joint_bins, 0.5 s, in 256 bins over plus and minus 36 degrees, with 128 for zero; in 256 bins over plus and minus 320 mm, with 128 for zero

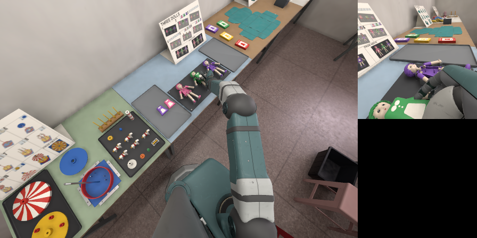R joints -53 72 63 -10 60, 509 664 863, -13 70 -71, 99 17 -2, 27, tips 16 18 124, 16 77 125, 7 45 63. Torso joints 673. Base. Head 53 66. Camera -24 221 1601, 24 33 -91, 80 -60 0

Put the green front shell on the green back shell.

128 133 123 129 133 33 128 128 128 128 128 128 128 128 128 128 128 128 128 128 128
